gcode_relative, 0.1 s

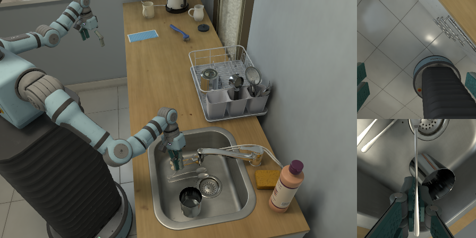R 263 -551 196, -21 -35 -91, 9 -94 34, 4. L 552 212 364, 0 0 -100, 0 -100 0, 120. Camera -233 -958 1189, 52 42 -74, 58 -81 -5

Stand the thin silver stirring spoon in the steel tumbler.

T1 G91 G1 X-6.9 Y-8.4 Z6.0 A-1.4 B3.2 C5.3 S0.1
